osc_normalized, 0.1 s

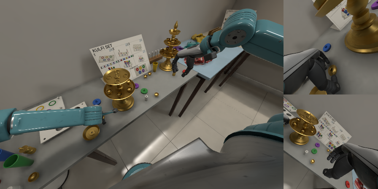R 409 -353 256, 1 0 -100, 98 20 1, 30, tips 15 25 124, 24 70 125, 6 70 125. L 482 79 7, 0 0 -100, -97 -25 0, 29, tips 16 -17 107, 16 -77 107, 6 -44 74. Base. Head -24 50. Camera 142 -32 530, 59 -27 -76, -41 -91 0

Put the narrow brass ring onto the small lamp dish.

[0.000, 0.000, 0.000, 0.000, 0.000, 0.000, 0.37, 0.000, 0.000, 0.000, 0.000, 0.000, 0.000, 0.000, 0.000, 0.000, 0.000, 0.001, -0.016, 0.000, 0.000, 0.000, 0.39, 0.000, 0.000, 0.000, 0.000, 0.000, 0.000, 0.000, 0.000, 0.000, 0.000, 0.000, 0.000, 0.000, 0.000]
